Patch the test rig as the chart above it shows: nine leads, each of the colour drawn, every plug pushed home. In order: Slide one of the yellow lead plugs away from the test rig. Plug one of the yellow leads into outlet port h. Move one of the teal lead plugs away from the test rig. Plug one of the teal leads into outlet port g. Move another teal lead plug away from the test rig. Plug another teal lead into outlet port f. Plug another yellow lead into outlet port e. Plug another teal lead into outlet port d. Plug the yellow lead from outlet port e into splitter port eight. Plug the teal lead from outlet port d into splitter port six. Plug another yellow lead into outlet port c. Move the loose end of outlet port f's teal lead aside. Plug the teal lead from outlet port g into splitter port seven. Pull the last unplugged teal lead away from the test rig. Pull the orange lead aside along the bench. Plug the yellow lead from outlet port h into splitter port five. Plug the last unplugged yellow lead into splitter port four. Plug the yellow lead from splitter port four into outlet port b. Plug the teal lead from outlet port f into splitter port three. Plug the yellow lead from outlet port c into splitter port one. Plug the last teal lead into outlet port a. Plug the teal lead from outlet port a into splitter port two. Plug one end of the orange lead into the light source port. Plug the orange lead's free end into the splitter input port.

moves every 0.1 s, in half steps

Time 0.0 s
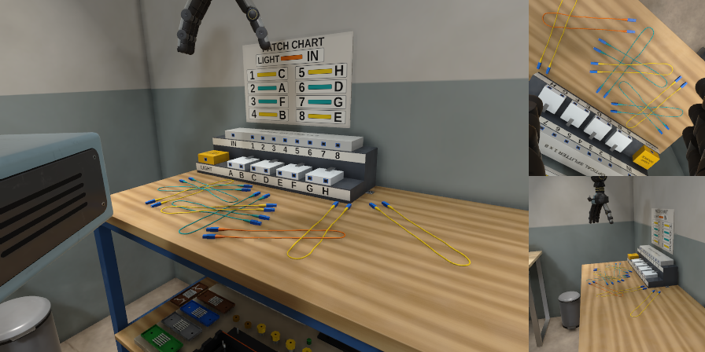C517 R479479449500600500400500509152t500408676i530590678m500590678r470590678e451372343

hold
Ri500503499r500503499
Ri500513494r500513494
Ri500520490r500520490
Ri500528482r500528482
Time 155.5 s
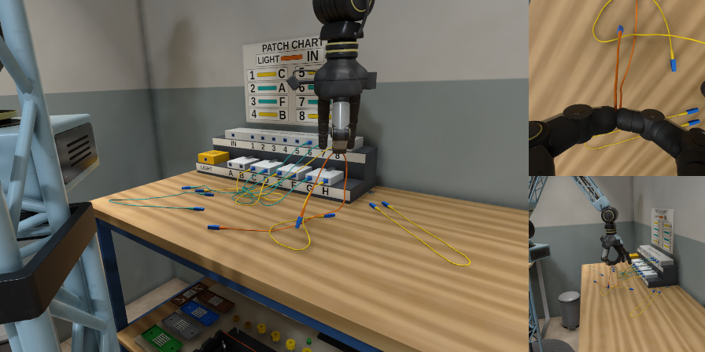C517 R538537410500600503519497598000t500489658i530595676m500507660r470594676e473380367

R566520467500504500500
R560532465500506498500
R554542466500506498500
R549548467500506498500
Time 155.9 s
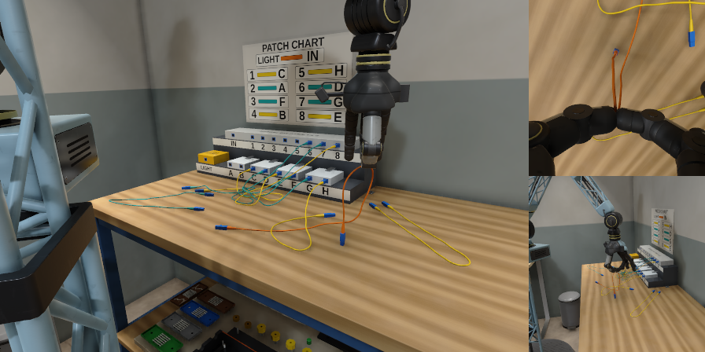C517 R550544403500600503522497597000t500489658i530595676m500507660r470594676e483386366

R545554468498506500500
R543556467498508500500
R540560471500508498500
R538560470500508498500
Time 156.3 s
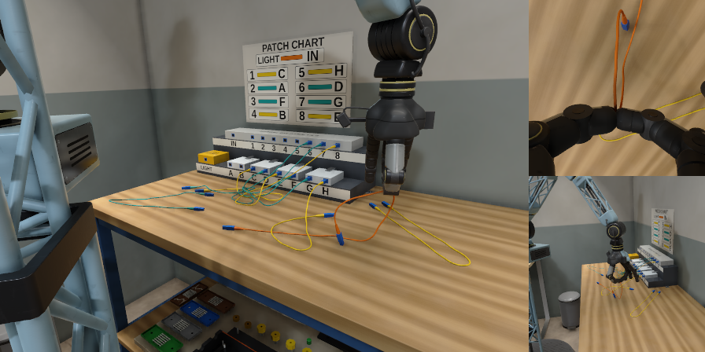C517 R559556397500600503528497596000t500489658i530595676m500507660r470594676e493395366

R536562472500510498500
R535562474500510498500
R535562474500510498500
R535562474500510498500
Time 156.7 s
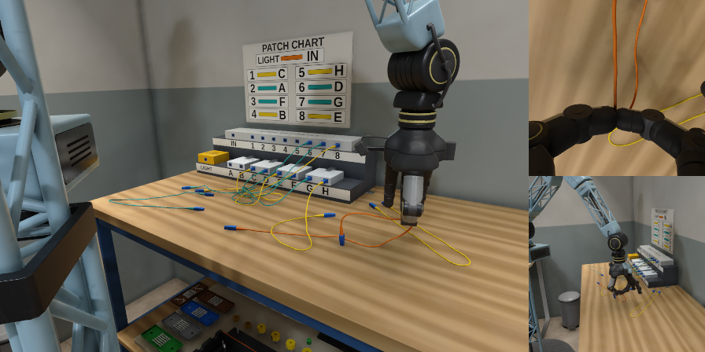C517 R567569391501600502534498594000t500489658i530595676m500507660r470594676e502404366

R535564474500510500500
R533564473500510500500
R531558475500508498500
R526550478500508498500
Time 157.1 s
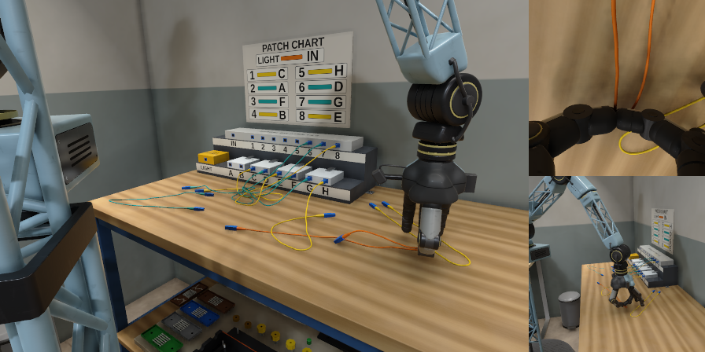C517 R574581386501600502540498591000t500488658i530595676m500507660r470594676e511415365

R520538484
R515526489500504498500t500504497
R508514494t500501498i500506497m500496497r500503499
Rt500495499i500510495m500505499r500512494
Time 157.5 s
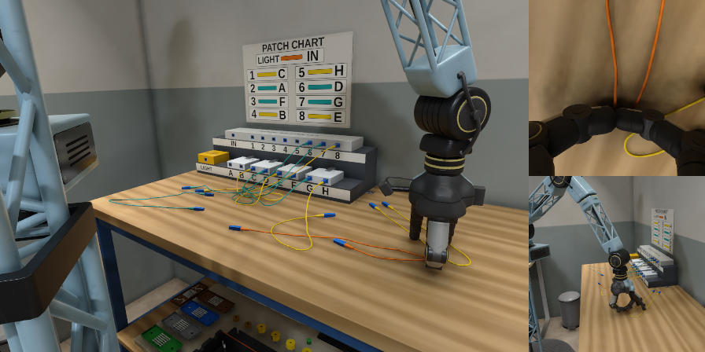C517 R576585384502600504542495591000t500488658i530597675m500507660r470598674e515419362

Rt500491501i500525485m500511500r500523486
Rt500491501i500516490m500513501r500517489
Ri500518486m500509501r500516488
Rt500497500i500506495m500504500r500510492
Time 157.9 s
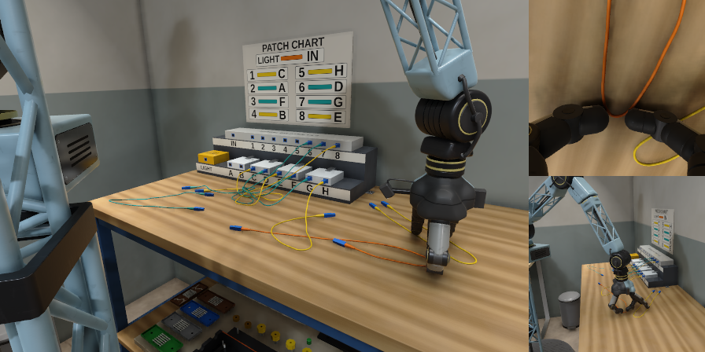C517 R576586384502600503543497590016t500480658i530617663m500518660r470620660e515420363

Ri500511491r500506495
Ri500505496
Ri500503497
Rr500501500
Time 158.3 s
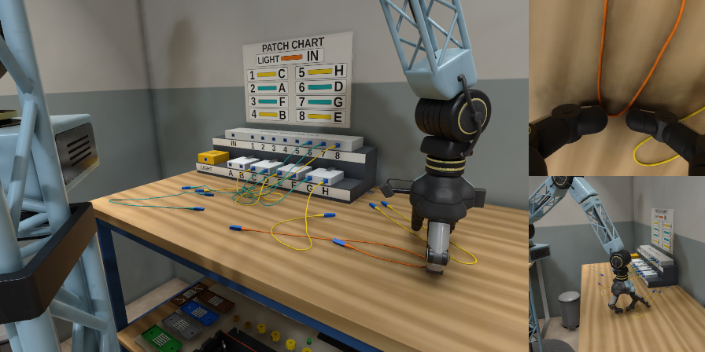C517 R576586384501600503543497590017t500479658i530623658m500519660r470624657e515420364

hold
hold
hold
hold
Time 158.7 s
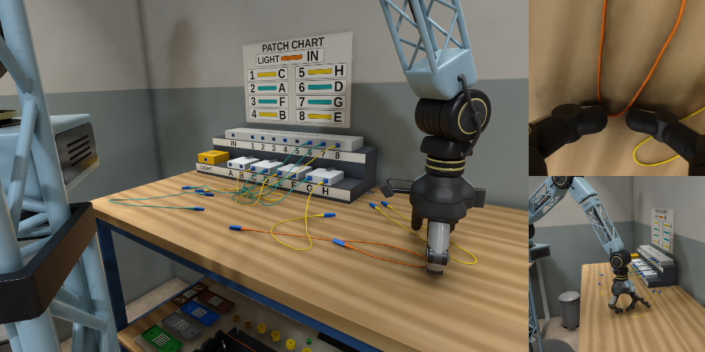C517 R576586384501600503543497590017t500479658i530624657m500519660r470625657e515420364

hold
hold
hold
hold
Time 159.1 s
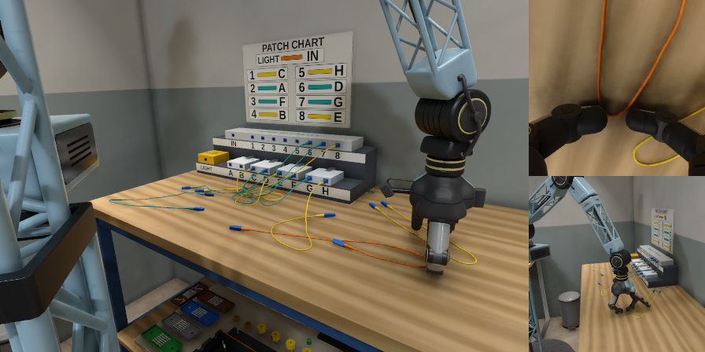C517 R576586384501600503543497590017t500479658i530624657m500519660r470625657e515420364

hold
hold
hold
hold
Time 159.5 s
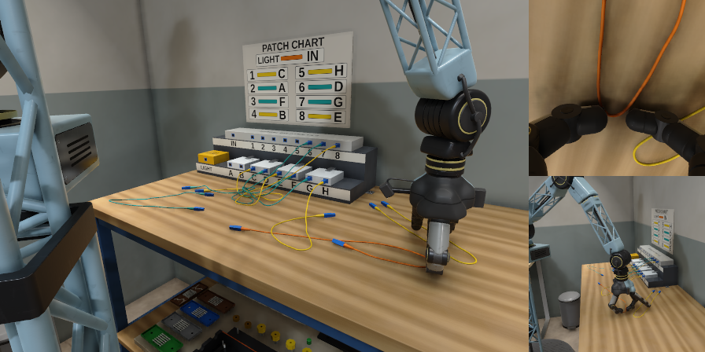C517 R576586384501600503543497590017t500479658i530624657m500519660r470625657e515420364

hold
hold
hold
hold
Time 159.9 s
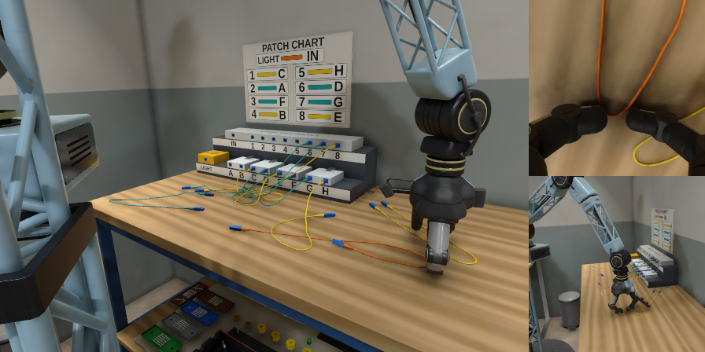C517 R576586384501600503543497590017t500479658i530624657m500519660r470625657e515420364

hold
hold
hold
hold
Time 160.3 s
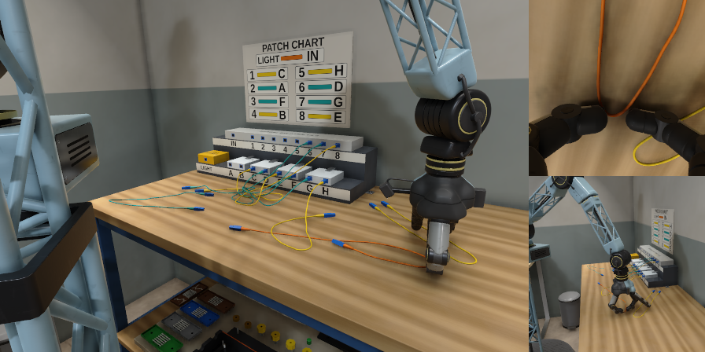C517 R576586384501600503543497590017t500479658i530624657m500519660r470625657e515420364

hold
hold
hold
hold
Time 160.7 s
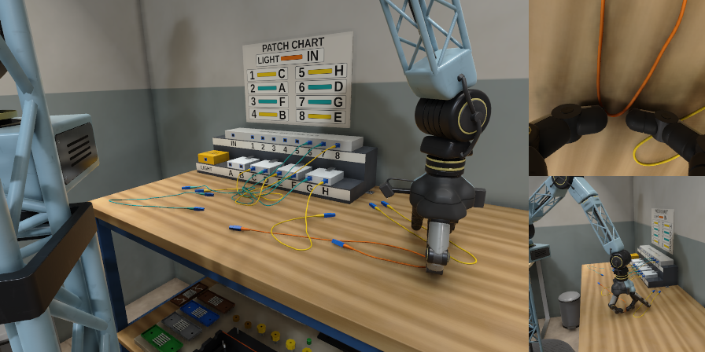C517 R576586384501600503543497590017t500479658i530624657m500519660r470625657e515420364

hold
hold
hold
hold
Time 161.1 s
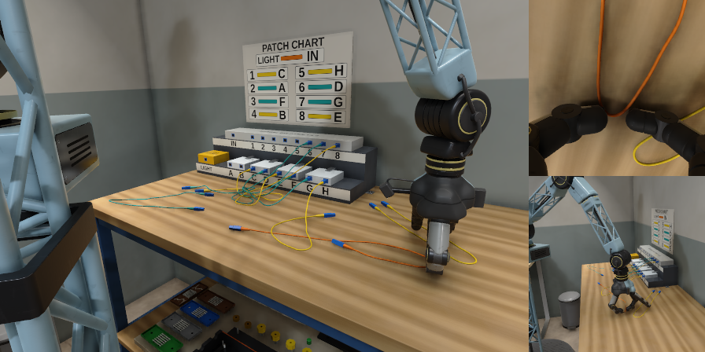C517 R576586384501600503543497590017t500479658i530624657m500519660r470625657e515420364

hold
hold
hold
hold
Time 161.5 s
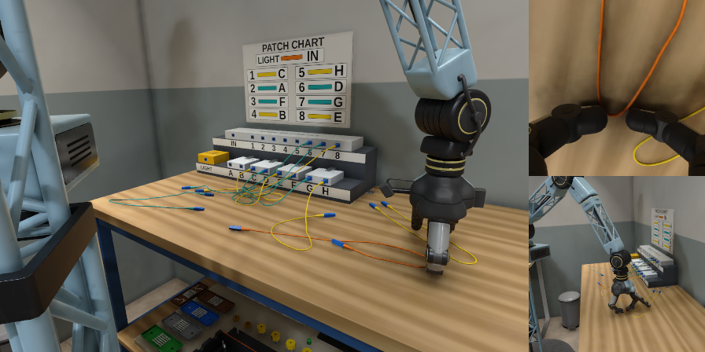C517 R576586384501600503543497590017t500479658i530624657m500519660r470625657e515420364

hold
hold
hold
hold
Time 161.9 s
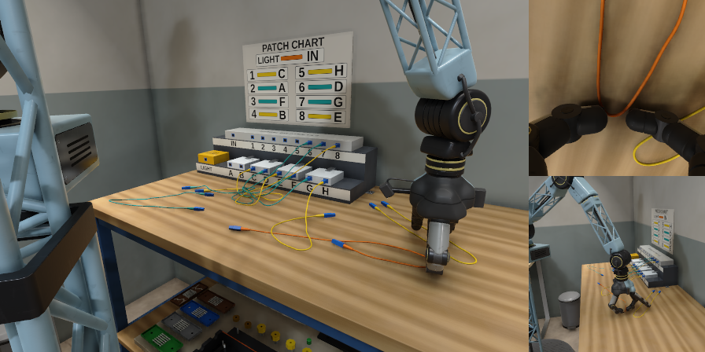C517 R576586384501600503543497590017t500479658i530624657m500519660r470625657e515420364

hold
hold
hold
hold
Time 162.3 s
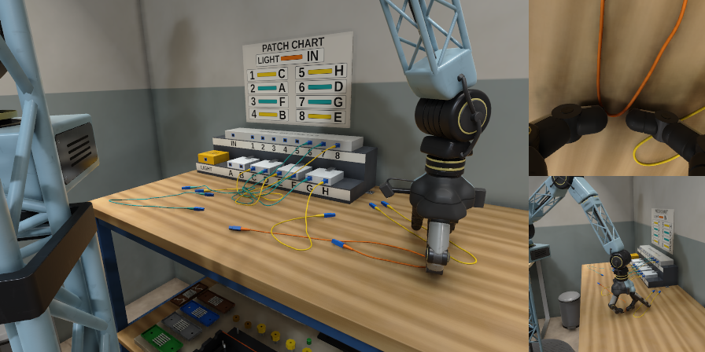C517 R576586384501600503543497590017t500479658i530624657m500519660r470625657e515420364

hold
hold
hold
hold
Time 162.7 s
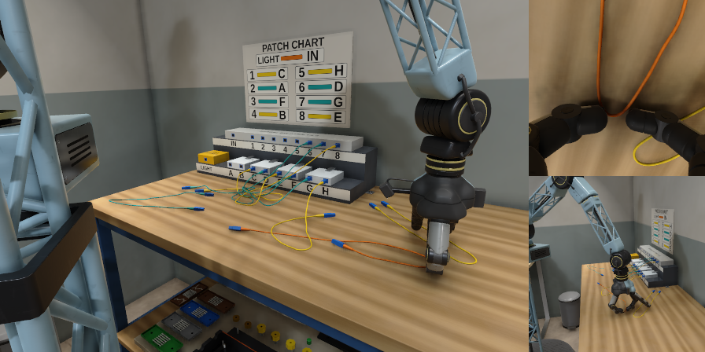C517 R576586384501600503543497590017t500479658i530624657m500519660r470625657e515420364

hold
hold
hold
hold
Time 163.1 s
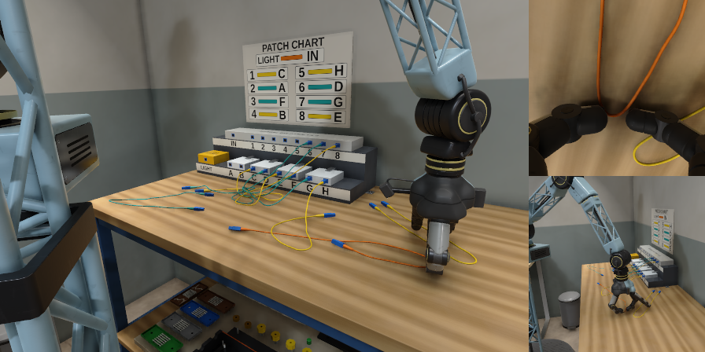C517 R576586384501600503543497590017t500479658i530624657m500519660r470625657e515420364

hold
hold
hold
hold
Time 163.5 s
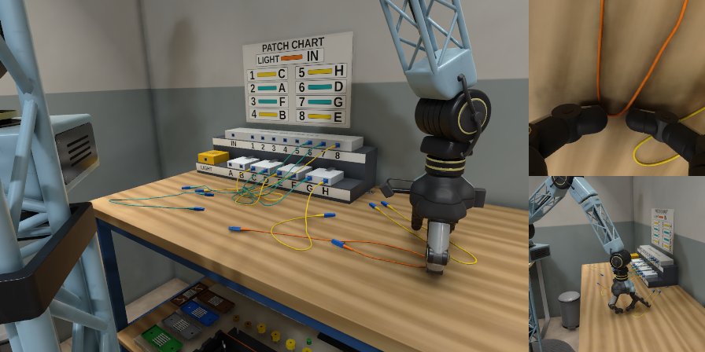C517 R576586384501600503543497590017t500479658i530624657m500519660r470625657e515420364

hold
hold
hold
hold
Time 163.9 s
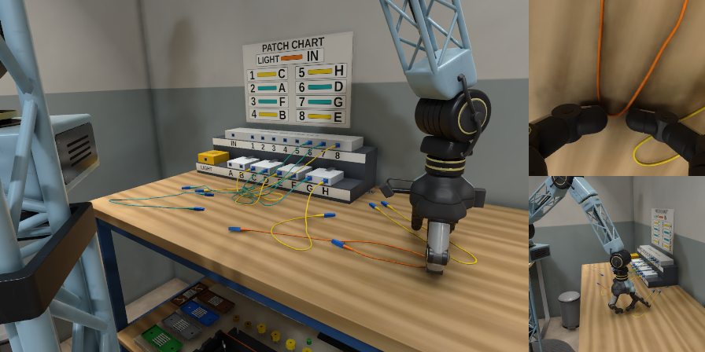C517 R576586384501600503543497590017t500479658i530624657m500519660r470625657e515420364

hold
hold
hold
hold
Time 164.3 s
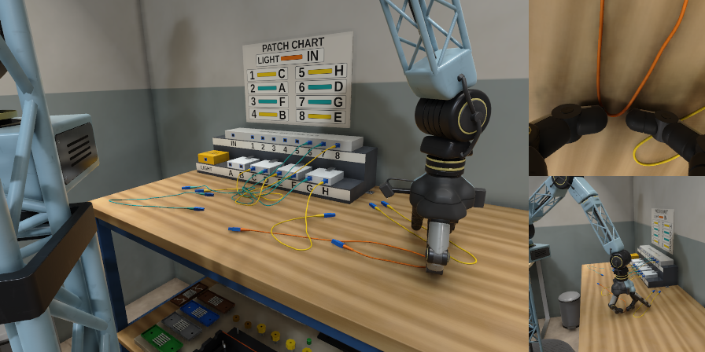C517 R576586384501600503543497590017t500479658i530624657m500519660r470625657e515420364

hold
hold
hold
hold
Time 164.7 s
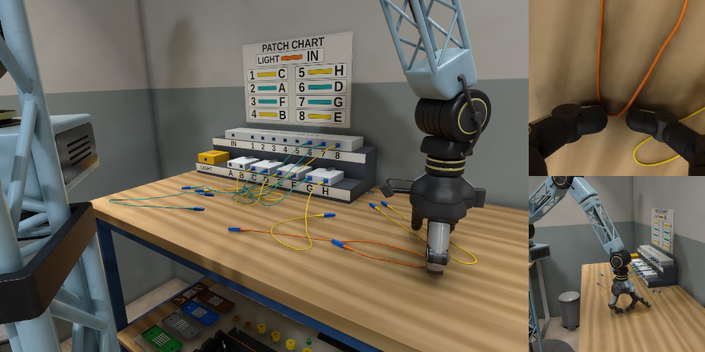C517 R576586384501600503543497590017t500479658i530624657m500519660r470625657e515420364

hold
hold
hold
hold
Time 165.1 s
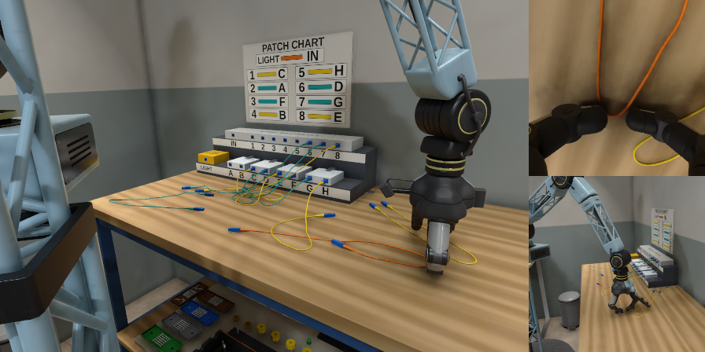C517 R576586384501600503543497590017t500479658i530624657m500519660r470625657e515420364

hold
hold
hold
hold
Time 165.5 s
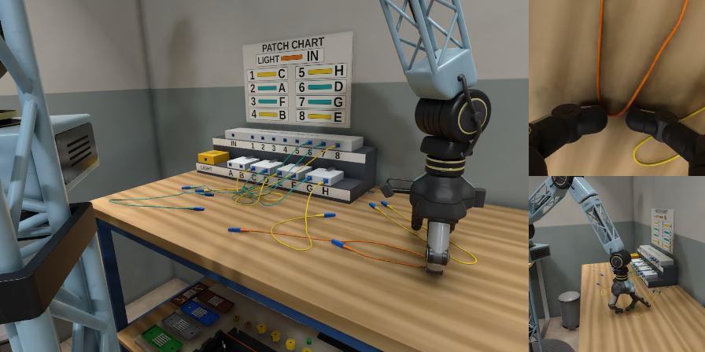C517 R576586384501600503543497590017t500479658i530624657m500519660r470625657e515420364

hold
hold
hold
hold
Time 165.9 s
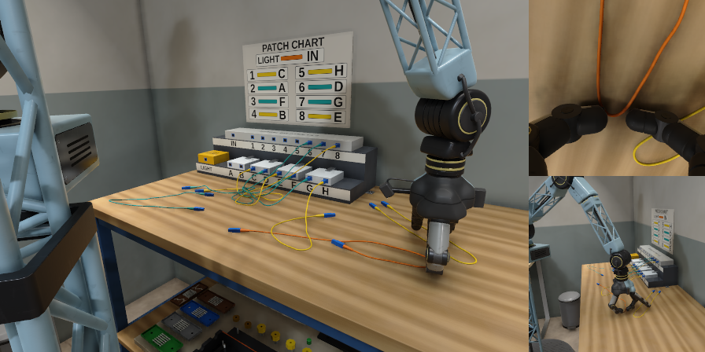C517 R576586384501600503543497590017t500479658i530624657m500519660r470625657e515420364

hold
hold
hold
R497480503500496500500t500499500m500501500
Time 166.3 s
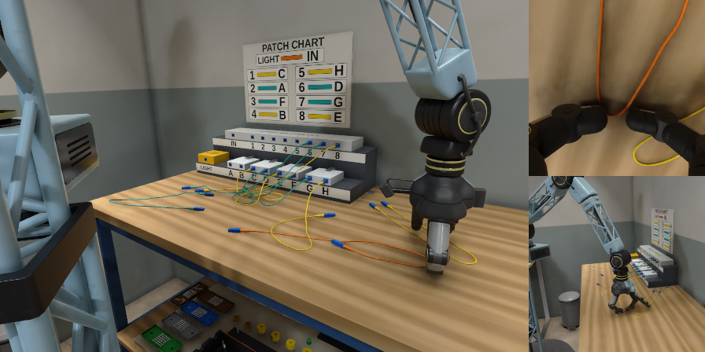C517 R576586384501600503543497590017t500479658i530624657m500519660r470625657e515420364

R493460513500490500500t500496500m500504500
R477448535500466500500
R460454560498442501500
R449464580498430501500
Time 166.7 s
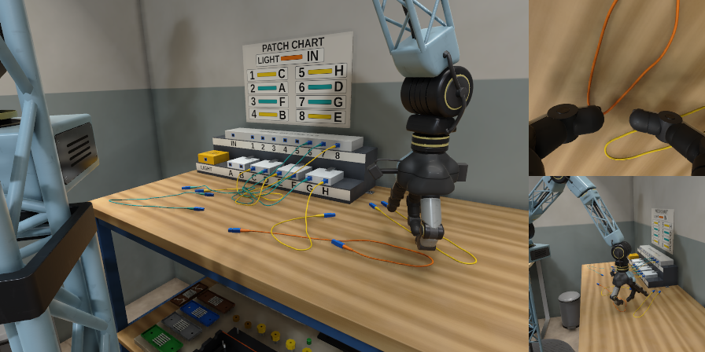C517 R571576393501600502515498599024t500475658i530624657m500523660r470625657e510414364

R442472593498428501500
R437476598498430500500
R435474603498434500500
R433474605500440500500
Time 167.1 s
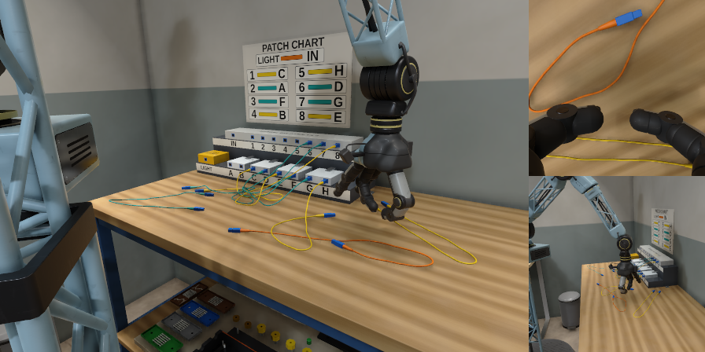C517 R558571413500600501466499594025t500475658i530624657m500523660r470625657e504409371

R433474605500444500500
R432474607500448500500
R432472607500456500500
R433476603500468502500
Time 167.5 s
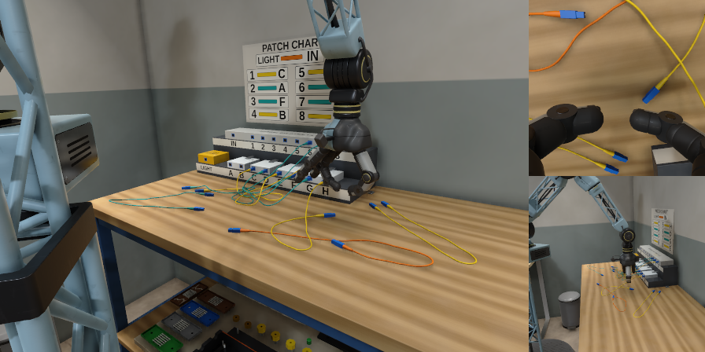C517 R544566435500600500436500577025t500475658i530624657m500523660r470625657e498406380

R437484596500478502500
R453510575500486500500
R467534551
R484546525500498500500
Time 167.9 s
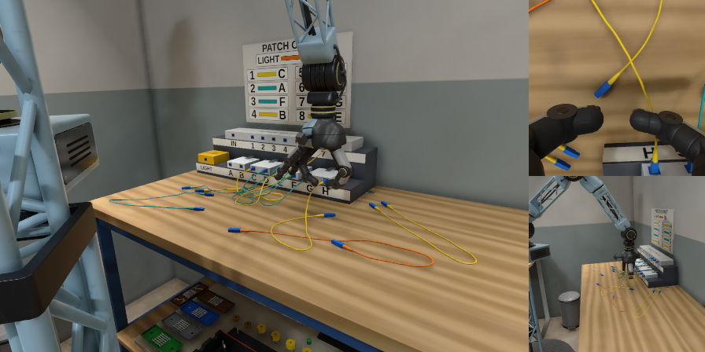C517 R535569449500600500430500571025t500475658i530624657m500523660r470625657e495408390

R494540509
R498526500
hold
hold
hold
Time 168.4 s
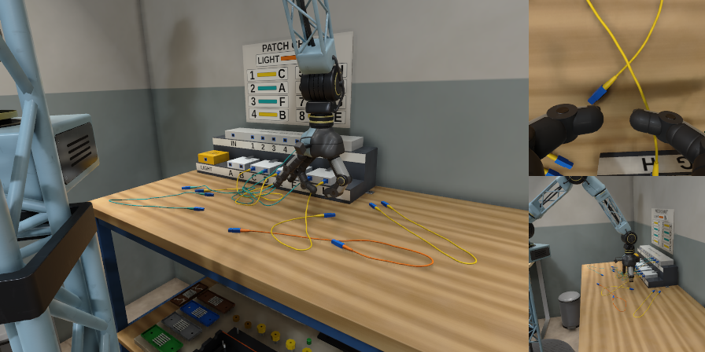C517 R535573449500600500430500571025t500475658i530624657m500523660r470625657e496411393

R499508487503500503500
R498516475505500505500
R498528467505500505500
R497534472505498505500
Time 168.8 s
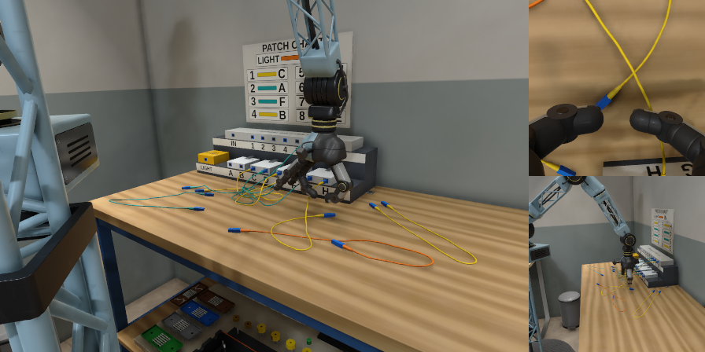C517 R534576445498600502430497571025t500475658i530624657m500523660r470625657e499413389

R496538484
R495534497
R490526508
R486516513t500504500m500498500
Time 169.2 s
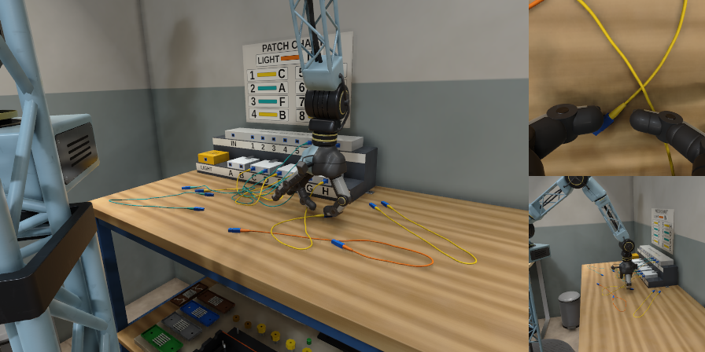C517 R533583444496600503429495570025t500475658i530624657m500523660r470625657e503417389

R492514508t500507500m500495500
R495518503
Rm500495500
Rt500503500m500495500
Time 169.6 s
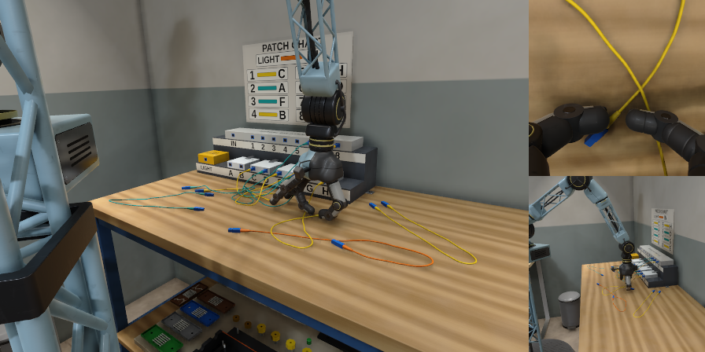C517 R532586445496600503429495570014t500481658i530624657m500518660r470625657e503419391

Rm500495500
R500500500t500503500m500495500
Rt500504500m500495500
Rt500504500m500495500
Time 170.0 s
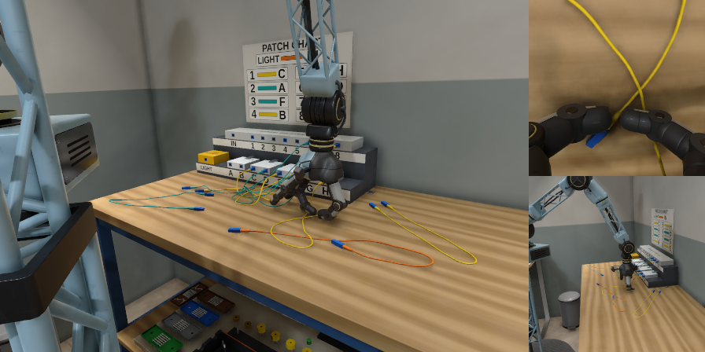C517 R532586445496600503429495570006t500484658i530624657m500512660r470625657e503419392

Rt500504499m500495500
Rt500505499m500495500
Rt500502500m500498500
Rt500506496i500497503m500490494r500497503
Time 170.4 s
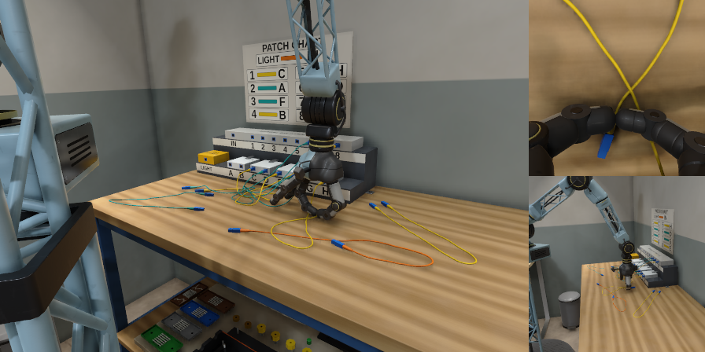C517 R532586445496600504429495570000t500487658i530624657m500509661r470625657e503419391

Rt500513492i500493506m500480486r500494505
Rt500518487m500473479r500493506
Rt500517488i500492506r500492506
Rt500517488i500492506r500492506
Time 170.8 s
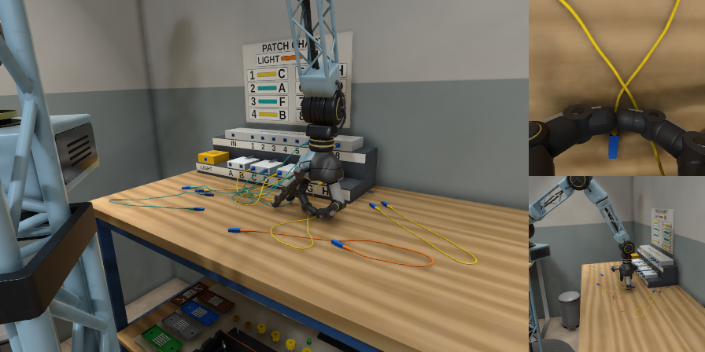C517 R532586445496600504429495570000t500488658i530617663m500508660r470618662e503419391

Ri500492506r500492506
Ri500492505r500492505
Ri500492505m500472479r500492505
Ri500492505r500492505
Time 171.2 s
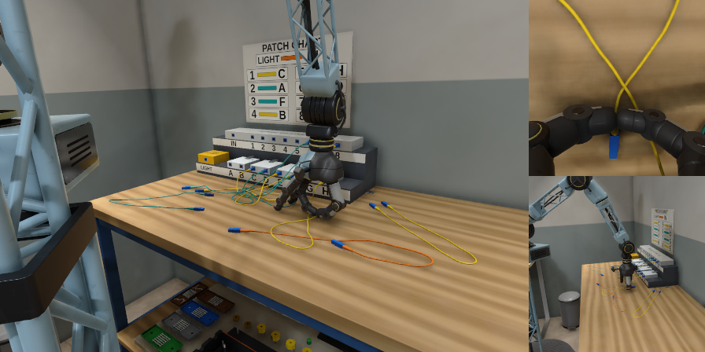C517 R532586445496600504429495570000t500488658i530608670m500508660r470608669e503419391

Ri500492505r500492505
R500496500t500517488i500492504r500492505
R500480498
R500458498
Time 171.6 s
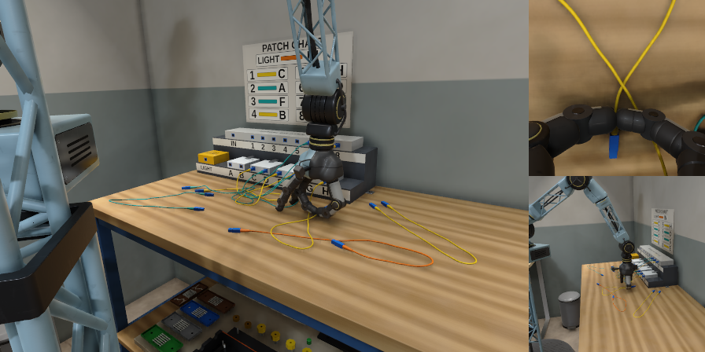C517 R532585445496600504429494570000t500488658i530600674m500508660r470601674e503418390

R500422500i500495502
R499396504500500500500
R494394517e468440463
R487410534500498502500e472458481
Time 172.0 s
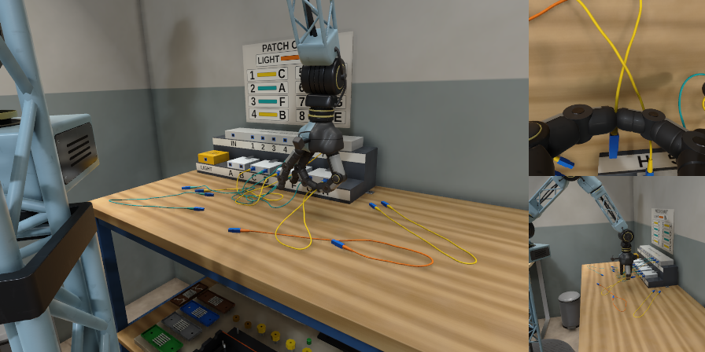C517 R532567446496600504429495570000t500488658i530596676m500508660r470599675e496406384

R477438568497496505500
R468458597496496507500
R462472612496494507500
R461474616498494508500
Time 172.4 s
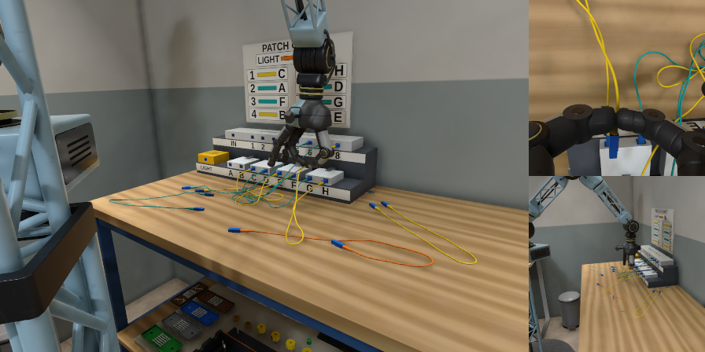C517 R526556463492600502427493568000t500488658i530595676m500508660r470599675e492405390

R459476617498494508500
R459476617497494505500
R458476619497494505500
R460476618499494506500
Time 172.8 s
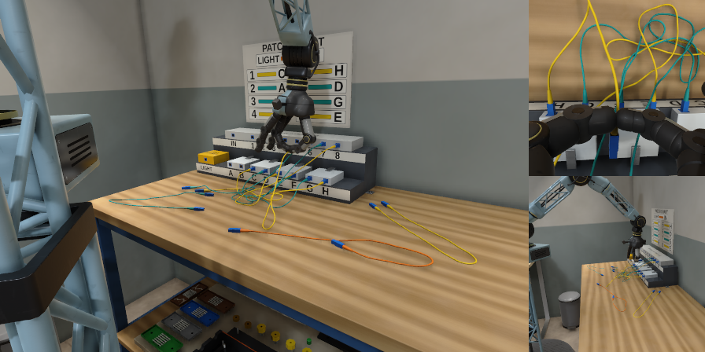C517 R517551488488599499425491565000t500488658i530595676m500508660r470599675e489413404

R477484608499496506500
R495496594499496504500
R510506568
R515512541
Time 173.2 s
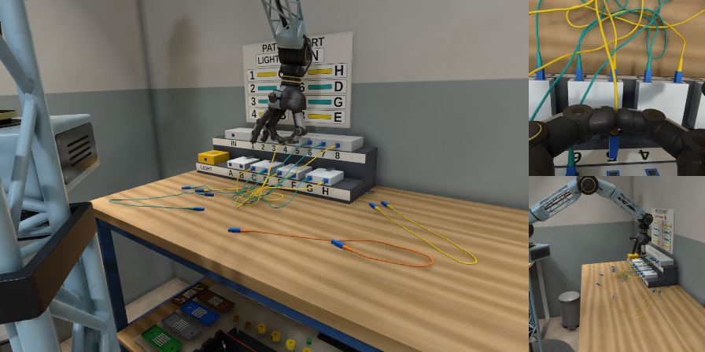C517 R515549507485599497423490563000t500488658i530595676m500508660r470599675e488424416

R512508517
hold
hold
hold
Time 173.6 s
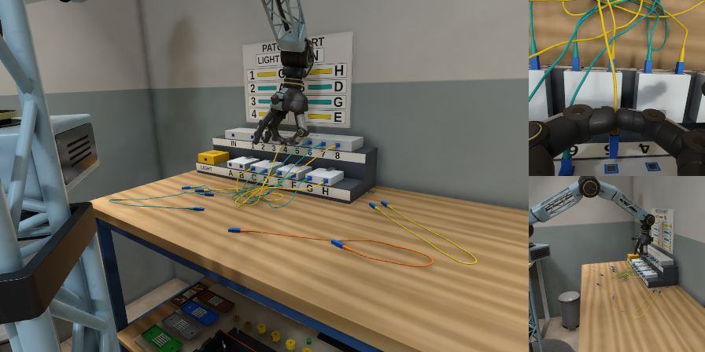C517 R516550509485599498423490563000t500488658i530595676m500508660r470599675e489427417

R505500505502500499500
R510502509
R510502511
R510502511
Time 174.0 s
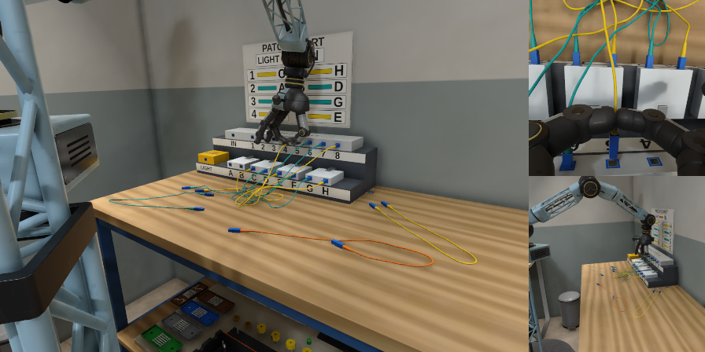C517 R518551511485599499423489563000t500488658i530595676m500508660r470599675e489428418

R507502512
R510500511
R508500510
R510498511
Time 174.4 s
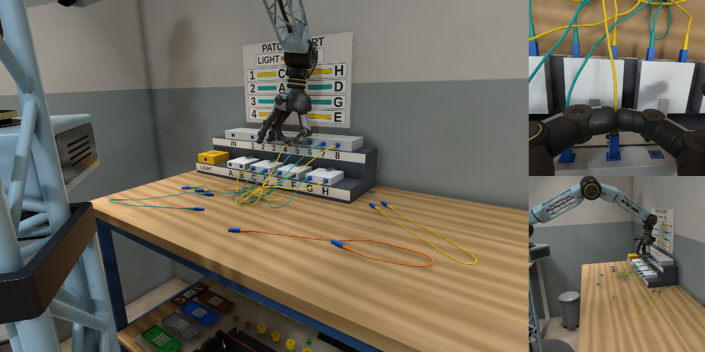C517 R520551513485599499423489563000t500488658i530595676m500508660r470599675e489430419

R509500513
R511500515
R513500515
R514498518
